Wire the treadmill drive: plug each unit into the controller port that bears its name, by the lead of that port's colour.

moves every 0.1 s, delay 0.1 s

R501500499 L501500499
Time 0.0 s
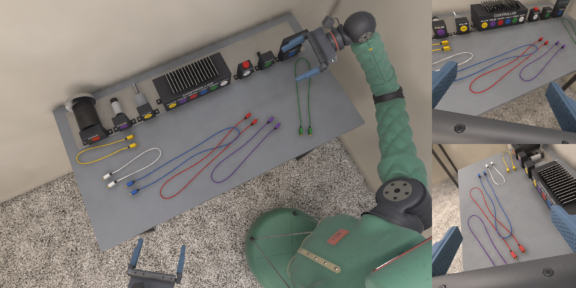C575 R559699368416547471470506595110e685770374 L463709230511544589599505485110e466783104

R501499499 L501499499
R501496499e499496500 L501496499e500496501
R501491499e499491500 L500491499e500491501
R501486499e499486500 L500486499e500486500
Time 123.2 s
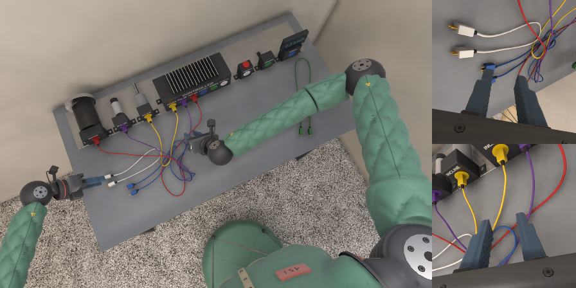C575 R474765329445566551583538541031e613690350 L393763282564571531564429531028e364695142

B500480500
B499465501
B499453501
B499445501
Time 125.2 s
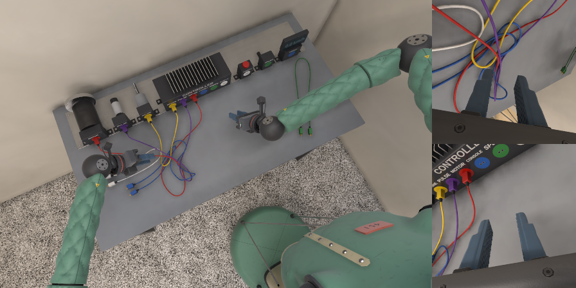C575 R518765351445566551583538541031e658690372 L438763304563571531563429531028e409695164

hold
R503492497501500499500 L510500501500501501500
R505481493501500497500 L520501503499502503500
R507466488502500496500 L534503505498503504500
R509455485502500494500 L546504508498504506500
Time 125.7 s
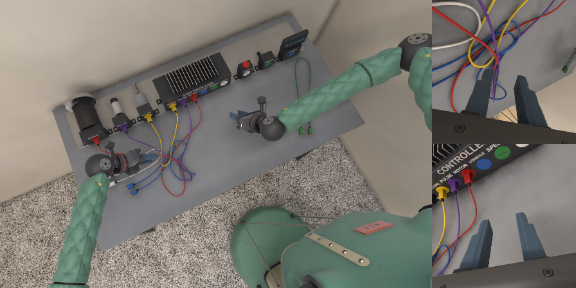C575 R519760350447567552584535541031e657686373 L442763305562573529566431531028e409696166

R510449483503500493500e490471511 L554505509497505507500
R510447482503500492500e486467512 L556504509497505508500
R510445481503500492500e486466512 L559505510497505508500
R511446481503500492500e486468510 L557505510498505508500
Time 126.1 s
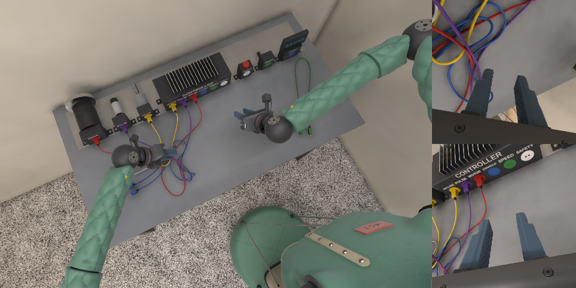C575 R523739343453569555587525543031e653674378 L464765309557580522574439529028e411703176

R511444481503500492500e483467509 L559505510498505508500
R511445481503500492500e482465509 L558504509498505508500
R510444481503500492500 L558505510498505508500
R510444481503500492500 L557505510498506507500
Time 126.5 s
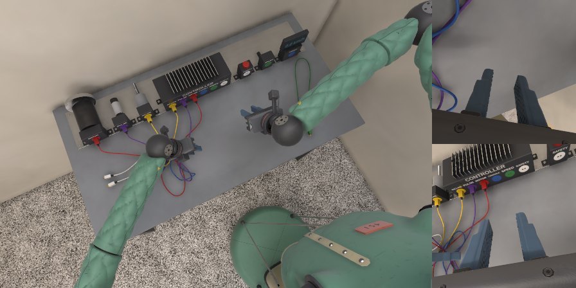C575 R528716336461571558589514544031e646659381 L487767314548586515582449525028e416713191

R510447482503500493500 L556505509498506507500
R510451484503500493500 L556505509498505508500
R508460486502500494500e485469503 L558504510498505508500
R506474490501500496500e488469501 L556504510499505508500
